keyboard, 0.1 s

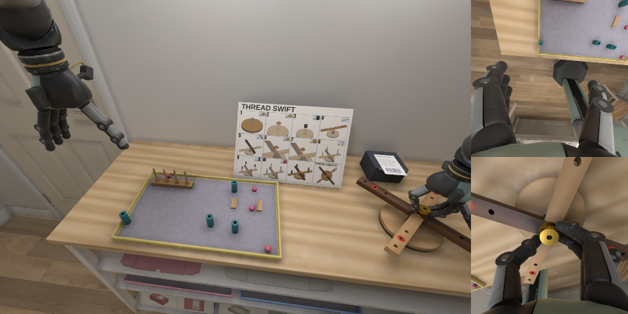R 560 515 376, -1 100 0, 88 1 -48, 25, tips 0 -22 145, 23 18 146, 0 21 147, -23 103 129. L -316 259 369, 0 100 0, 99 0 -11, 126, tips 0 76 145, 23 -74 147, 0 -74 147, -23 -74 147. Base. Camera 614, 0 64 77, 100 0 0

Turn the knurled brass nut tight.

R> e3 x16 thumb 0 1 -1 middle 0 0 -1
